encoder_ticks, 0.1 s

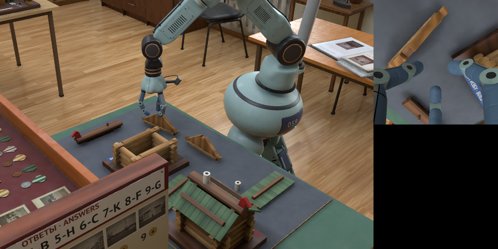R joints 116 42 97 15 46 -63, -243 -480 116, 6 -1 -100, 44 -90 4, 39, tips 0 -28 147, 24 13 146, -24 13 147. Torso joints 272. Base. Camera 888 -1419 965, -61 60 -53, 69 72 2
3372,2524,3157,2220,2574,1326,39,0,-28,147,24,13,146,-24,13,147,272,0,0,2048

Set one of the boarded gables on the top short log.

3391,2513,3213,2183,2520,1475,39,0,-28,146,24,13,146,-24,13,147,272,0,0,2048
